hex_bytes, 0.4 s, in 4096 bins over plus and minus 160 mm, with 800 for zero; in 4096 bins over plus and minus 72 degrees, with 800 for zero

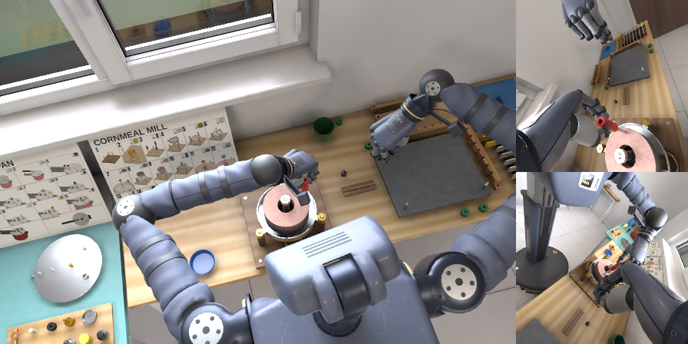R 237 975 558, 0 100 0, -88 0 -47, 0, tips 15 42 124, 24 50 125, 6 50 125, -10 41 60, -21 40 54. L 30 1039 529, 2 100 3, -73 3 -68, 12, tips 15 -34 124, 24 -60 125, 6 -62 125, -10 -43 56, -22 -42 51. Base. Camera 1307, -8 88 48, 100 9 0

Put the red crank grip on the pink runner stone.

800800800800800800FED80080080080080080080080080080080080080080080080E8109F3800800800FFF800800800800800800800800800800800800800800800800800800
